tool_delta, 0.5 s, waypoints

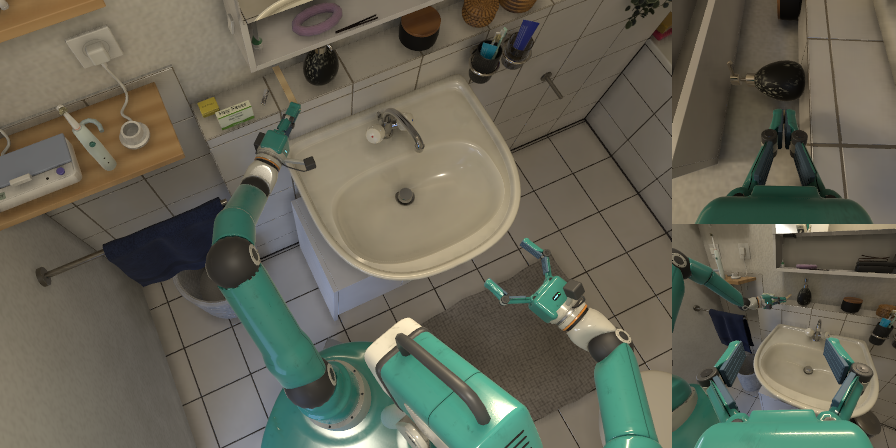R 319 982 293, -71 7 70, 70 -6 71, 96. L -101 1106 705, 37 0 93, 0 100 0, 1. Camera 2135, 0 94 35, 100 0 0

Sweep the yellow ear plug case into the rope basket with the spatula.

R500500500 L505479495500500500499
